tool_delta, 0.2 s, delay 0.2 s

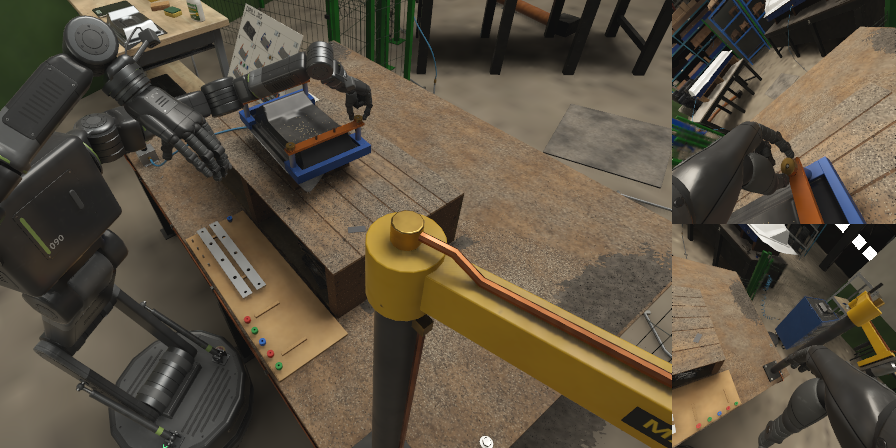R -271 452 595, -1 100 0, 94 0 -33, 96, tips 15 -12 123, 21 106 124, 4 106 125, -13 107 122, -28 104 102. L 26 693 1087, -1 100 0, -82 0 -57, 4, tips 3 -34 125, 27 -62 125, 6 -44 74, -10 -41 65, -21 -40 59. Base. Camera 1090, -4 73 69, 100 5 0

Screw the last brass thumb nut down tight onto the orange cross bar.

R500500500 L500500500500500500502t494501500i506499500m500500500r500500500l500500500 B500500500
